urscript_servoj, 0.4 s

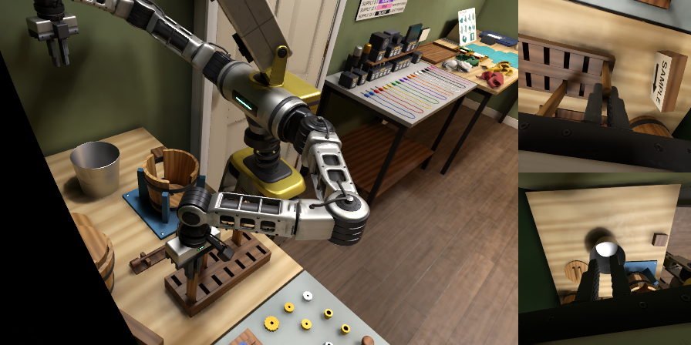R joints 128 49 -107 65 -73 111 -91, 482 -381 392, 0 0 -100, -96 -28 0, 16. L joints 95 59 -98 105 -89 85 -40, 436 280 151, 0 0 -100, 100 9 0, 9. Torso joints 466. Base. Camera 706 707 864, -55 -55 -62, -78 61 14
servoj([2.2281, 0.8581, -1.8735, 1.1407, -1.2679, 1.9313, -1.5809]) # right
rq_move(217) # right
servoj([1.6559, 1.0371, -1.7140, 1.8264, -1.5508, 1.4905, -0.6925]) # left
rq_move(235) # left
set_torso([0.466])
set_base([0.000, 0.000, 0.0000])

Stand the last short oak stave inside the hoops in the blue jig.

servoj([1.7145, 1.0328, -1.6702, 1.8188, -1.4943, 1.5740, -0.7046]) # left
rq_move(255) # left
